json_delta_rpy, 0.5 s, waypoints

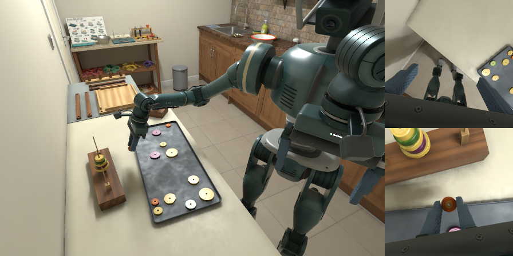R 391 -569 94, 33 -17 -93, -43 -90 0, 27. L 474 81 404, 0 0 -100, 0 -100 0, 110. Base. Camera 807 68 690, -65 -49 -57, -60 80 0

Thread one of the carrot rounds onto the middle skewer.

{"right": {"position": {"x": 102.6, "y": -16.1, "z": 72.1}, "rotation": {"roll": 0.0, "pitch": 0.1, "yaw": 0.0}, "grip": 0.23}, "left": {"position": {"x": 0.6, "y": 0.1, "z": -0.4}}}
